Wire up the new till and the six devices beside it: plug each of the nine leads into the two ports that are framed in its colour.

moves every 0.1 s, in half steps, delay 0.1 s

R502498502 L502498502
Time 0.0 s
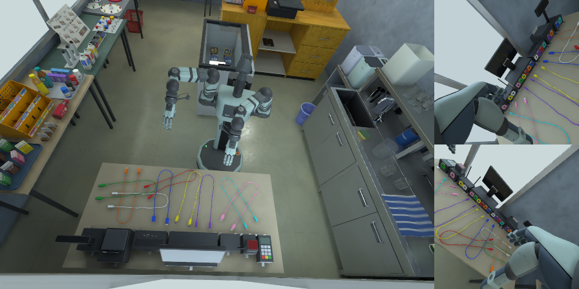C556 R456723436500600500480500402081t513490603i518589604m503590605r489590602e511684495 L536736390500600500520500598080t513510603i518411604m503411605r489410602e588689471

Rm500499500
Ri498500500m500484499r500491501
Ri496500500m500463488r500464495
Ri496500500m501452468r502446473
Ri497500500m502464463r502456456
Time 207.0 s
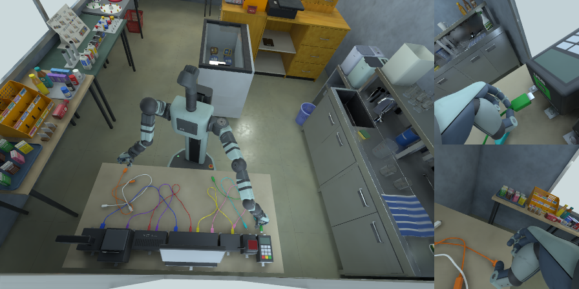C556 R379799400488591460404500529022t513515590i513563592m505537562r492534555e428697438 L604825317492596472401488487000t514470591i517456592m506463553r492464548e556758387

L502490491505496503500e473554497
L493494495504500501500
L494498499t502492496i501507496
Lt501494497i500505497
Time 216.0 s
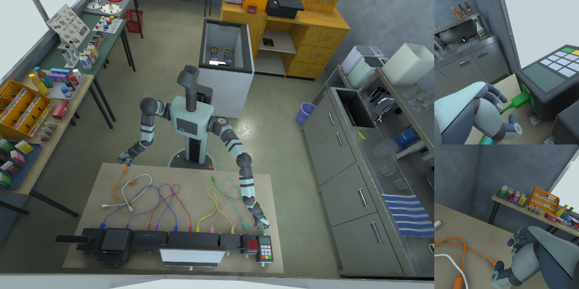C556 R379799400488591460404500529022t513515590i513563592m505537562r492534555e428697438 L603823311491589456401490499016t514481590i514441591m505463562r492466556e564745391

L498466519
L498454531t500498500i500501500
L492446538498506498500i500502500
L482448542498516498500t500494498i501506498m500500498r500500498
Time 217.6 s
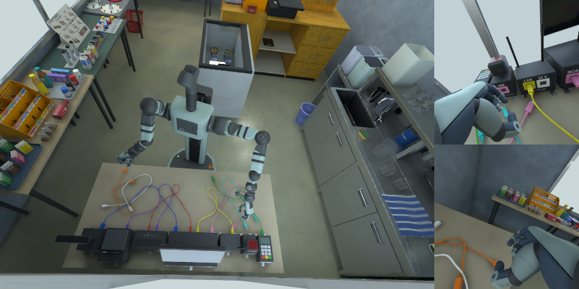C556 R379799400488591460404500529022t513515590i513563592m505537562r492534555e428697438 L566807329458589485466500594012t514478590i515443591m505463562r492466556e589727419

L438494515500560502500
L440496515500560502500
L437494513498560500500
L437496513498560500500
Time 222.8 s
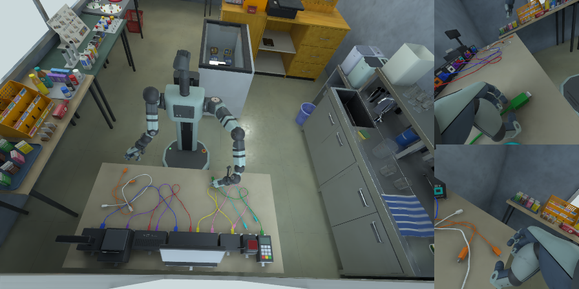C556 R390799409499591458400500502022t513515590i513563592m505537562r492534555e427697459 L530832391486592536593500537012t514478590i515443591m505463562r492466556e558749441

hold
L494502501
L492506502
L492510502
L496512503
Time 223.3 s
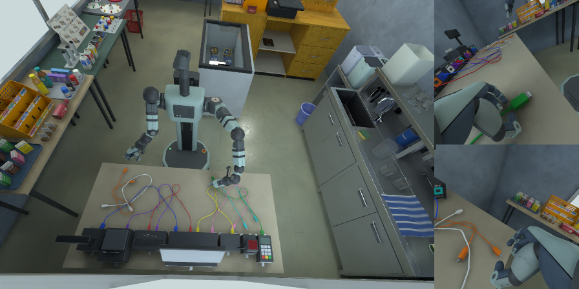C556 R390799409499591458400500502022t513515590i513563592m505537562r492534555e427697459 L529834391486592536593499537012t514478590i515443591m505463562r492466556e558750440

L498508502
L499508504i499500501
Lt499500501
hold
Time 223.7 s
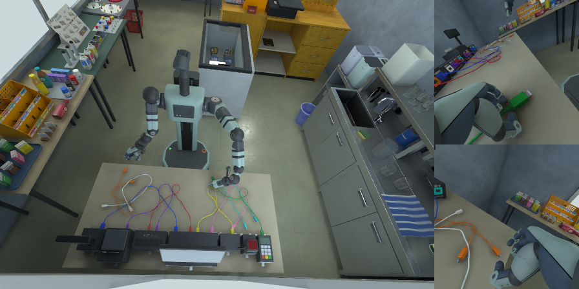C556 R390799409499591458400500502022t513515590i513563592m505537562r492534555e427697459 L529834391486592536593500537012t515478590i514443591m505463562r492466556e558751440

hold
L499506504
L499502504502498500500t499499501i500501501
Lt499495501i500504501
Lt500495500
Li501505500
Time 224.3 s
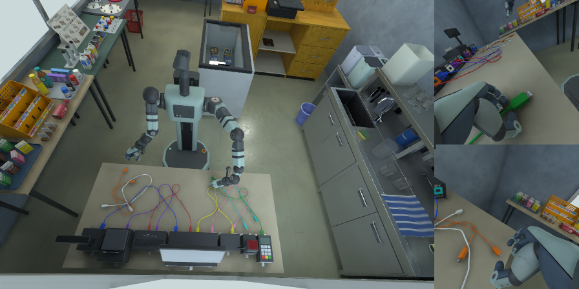C556 R390799409499591458400500502022t513515590i513563592m505537562r492534555e427697459 L529834391486592536593499538009t515476590i515445591m505463562r492466556e558750440

Li501505500
hold
Lt499498500i500504500
Li500504500
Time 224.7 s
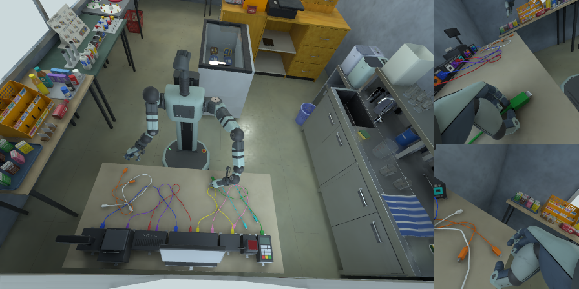C556 R390799409499591458400500502022t513515590i513563592m505537562r492534555e427697459 L529834391486592536593499538004t515473590i516451591m505463562r492466556e558750440

Lt499498501i500504501
Lt499497501i500504501
Lt500496500i501504500
Lt500499499i500501499
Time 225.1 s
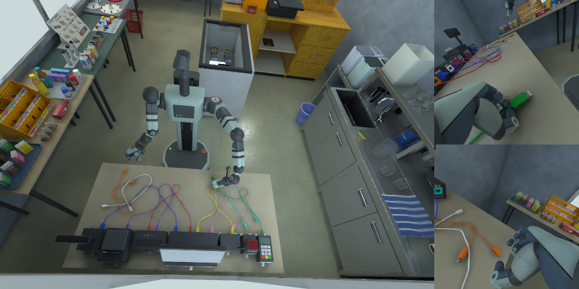C556 R390799409499591458400500502022t513515590i513563592m505537562r492534555e427697459 L529834391486592536593499538000t515471591i516454592m505463562r492466556e558750440

Lt500495498i501506497m500500498r500500498
Lt501491496i502509495m500500497
L499500504t501490496i502510495r500500497
L499494504m500500497
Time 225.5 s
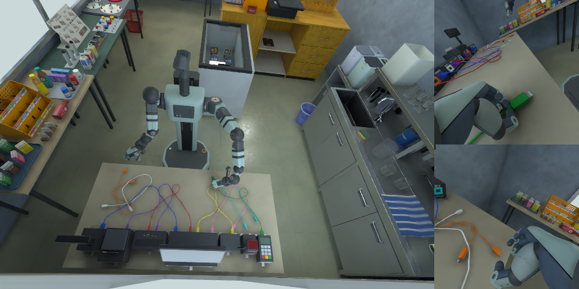C556 R390799409499591458400500502022t513515590i513563592m505537562r492534555e427697459 L529834391486592536593499538000t515470590i516456591m505463561r492466554e558750440

L499486504r500500498
L498470502t500493497i501507496m500500497r500500498
L498462502t500495498i501505498r500500498
L498466502m500500497r500500498
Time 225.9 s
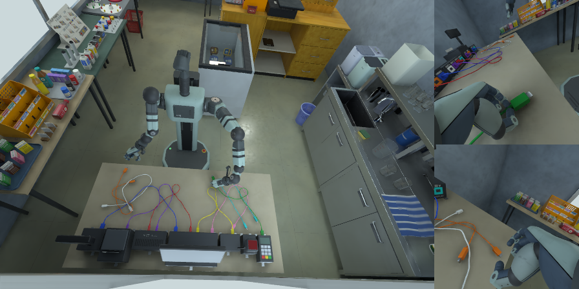C556 R390799409499591458400500502022t513515590i513563592m505537562r492534555e427697459 L529831391486592536593499538000t515470590i516456592m505463558r492466552e558748440

L498476502i501505497r500500498
Lm500500498r500499498
L498496502
hold
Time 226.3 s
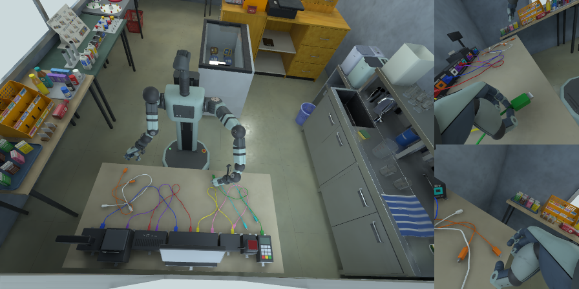C556 R390799409499591458400500502022t513515590i513563592m505537562r492534555e427697459 L529826391486592536593499538000t515470591i516456592m506463554r492465549e559744441

hold
L498486502500496500500m500499499r500499499
L498470502500488500500
L501450504500476502500
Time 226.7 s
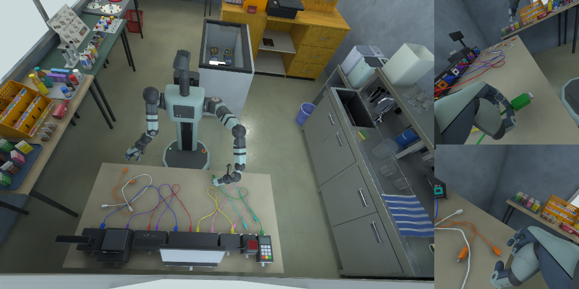C556 R390799409499591458400500502022t513515590i513563592m505537562r492534555e427697459 L529824391484592536591499542000t515470591i516456592m506462553r492464548e560741442

L503434504500466502500
L504432501500456502500
L504438501500450502500
L504456501503444504500
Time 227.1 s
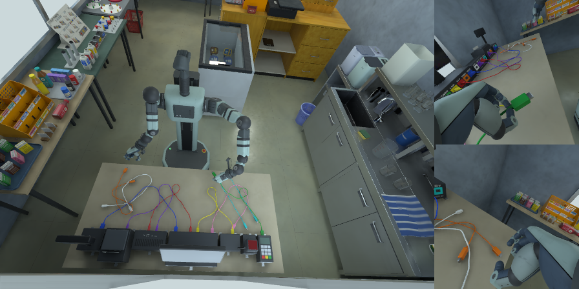C556 R390799409499591458400500502022t513515590i513563592m505537562r492534555e427697459 L530810390472592529573500569000t515470591i516456592m506462553r492464548e566726452

L504476501503442504500
L506490501502442502500
L504496501500442502500e523486534
L504498501500440502500
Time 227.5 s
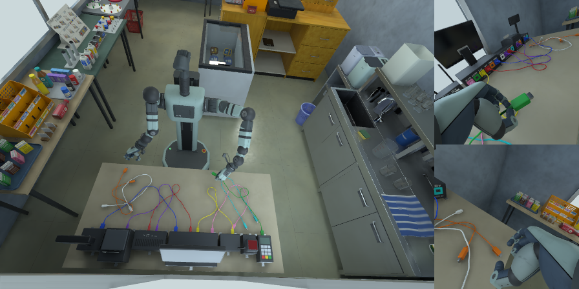C556 R390799409499591458400500502022t513515590i513563592m505537562r492534555e427697459 L531807390460590515535500594000t515470591i516456592m506462553r492464548e571720461

L505498503500438502500
L505500503500438502500
L502498502500440502500
L502498500498442502500
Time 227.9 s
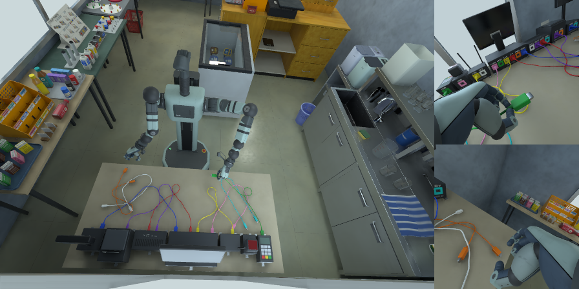C556 R390799409499591458400500502022t513515590i513563592m505537562r492534555e427697459 L532807389456590495489500599000t515470591i516456592m506462553r492464548e572717465

L502498502498440502500
L504498501500438502500
L504498501498438502500
L502500502498440502500
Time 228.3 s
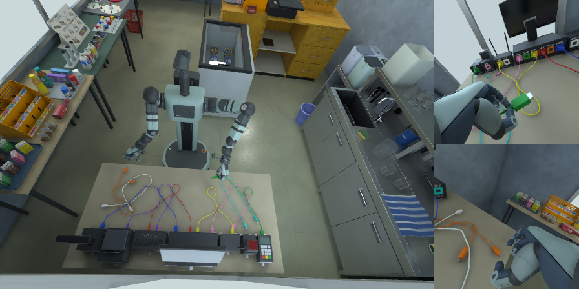C556 R390799409499591458400500502022t513515590i513563592m505537562r492534555e427697459 L534807389461589475445500584000t515470591i516456592m506462553r492464548e565712461

L502500502498438502500
L502498500498438500500t500494497i501506496
L502498500498438500500t501493497i502507496
L502498500498436500500t501492496i502508495r500500499
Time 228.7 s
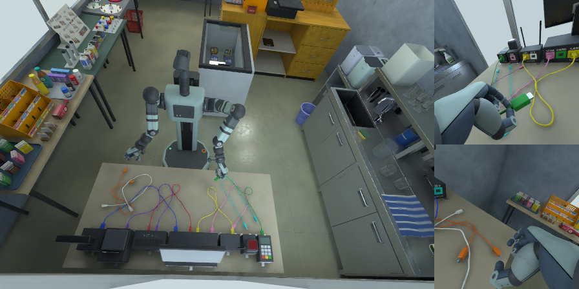C556 R390799409499591458400500502022t513515590i513563592m505537562r492534555e427697459 L534807388476588458414501551000t514470591i516456592m506462553r492464548e545709450

L502498500498438500500t501491495i501509494
L502498502498444500500t501492496i499508495m500500499
L502500502496454501500t501493497i500507496
L502500502498466500500t501495498i499505497
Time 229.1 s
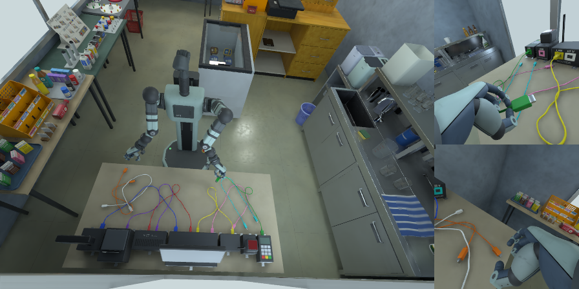C556 R390799409499591458400500502022t513515590i513563592m505537562r492534555e427697459 L535807387495587450401501511000t513470590i519457592m506462553r492464547e530712443

L500498500498478500500
L500498502500490500500m500500501
Lr500500501
hold
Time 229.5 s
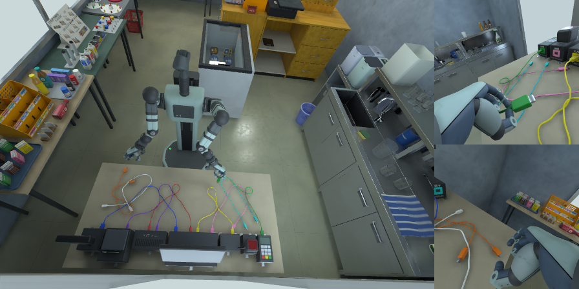C556 R390799409499591458400500502022t513515590i513563592m505537562r492534555e427697459 L535807387500587450400500501000t513470590i516456592m506462553r492464547e527713442

hold
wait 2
L502500500
hold
hold
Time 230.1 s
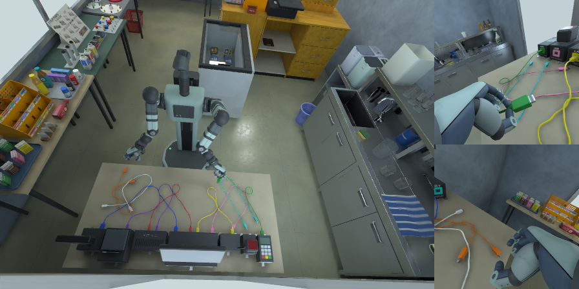C556 R390799409499591458400500502022t513515590i513563592m505537562r492534555e427697459 L536807387500587450400500502000t513470590i516456592m506462553r492464548e527713442

hold
B502499500
L500498502 B509497500
B519494500
B529490500
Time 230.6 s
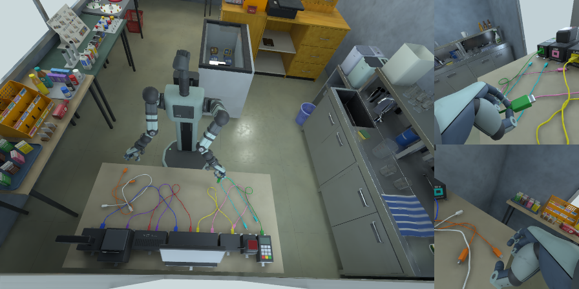C556 R389798406499590457400500502022t513515590i513563592m505537562r492534555e426697455 L535806384499586450400500502000t513470590i516456592m506462553r492464548e526713438

B537487499
L495500497500500500500 B543485499
B547484499
B550483500
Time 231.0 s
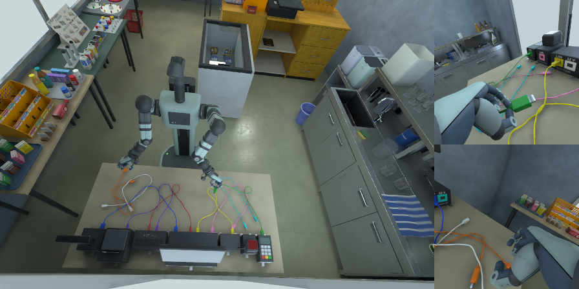C556 R382799387499591458400500502022t513515590i513563592m505537562r492534555e419697437 L527807364499587450400500502000t513470590i516456592m506462553r492464548e519714420

B550483500
B547484500
B544485499
B538488499
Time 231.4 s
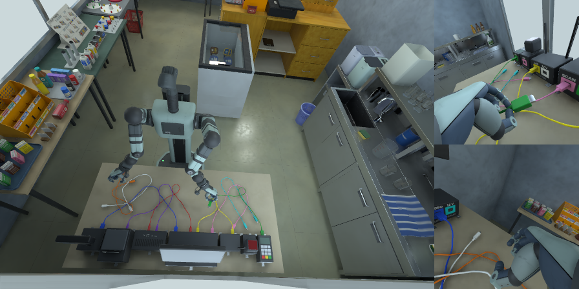C556 R375799367499591458400500502022t513515590i513563592m505537562r492534555e413697420 L521807345499587450400500502000t513470590i516456592m506462553r492464548e514713403

B530490500
B521493500
B512496500
hold
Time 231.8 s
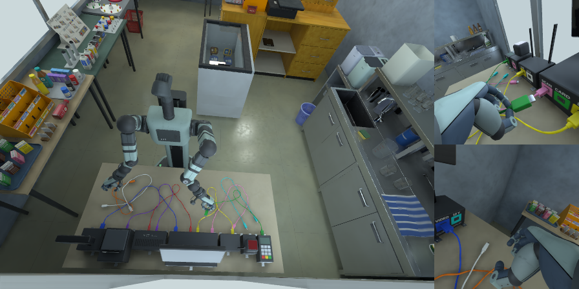C556 R370799356499591458400500502022t513515590i513563592m505537562r492534555e408696407 L516807333499587450400500502000t513470590i516456592m506462553r492464548e509713389

L503498505
hold
hold
hold
